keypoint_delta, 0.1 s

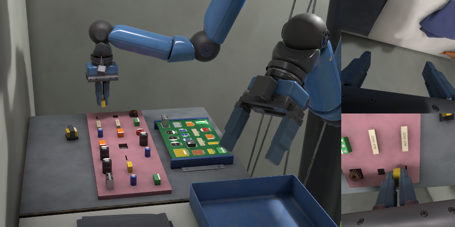R -198 622 1479, -1 100 0, -95 -1 -30, 11. L 143 385 729, -43 73 -53, 60 -20 -77, 94. Base. Camera 700, 1 41 91, 100 -3 0

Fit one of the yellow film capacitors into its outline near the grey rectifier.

R542489479495500502507501496 L501500500499500500499500500
